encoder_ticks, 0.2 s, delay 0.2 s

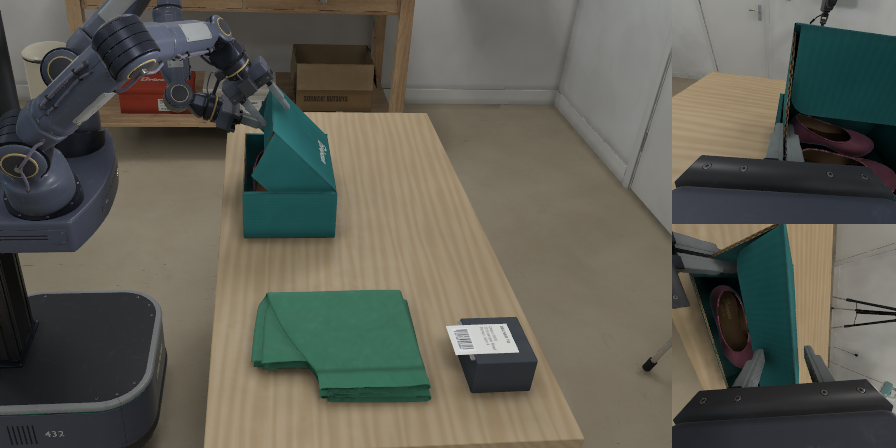R joints -1 44 49 94 96 -65 -12, 560 -9 245, 60 -1 -80, 80 -1 60, 56. L joints 2 44 17 128 23 -67 145, 542 124 152, 94 1 -34, 2 -100 2, 2. Torso joints 409. Base. Camera 522 -1537 926, 11 83 -54, 99 -10 5
2041,2546,2605,3117,3140,1303,1908,56,2065,2544,2240,3509,2308,1286,3700,2,409,0,0,2048

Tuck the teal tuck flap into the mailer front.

2037,2586,2593,3029,3147,1304,1839,56,2064,2544,2240,3511,2312,1286,3701,0,409,0,0,2048
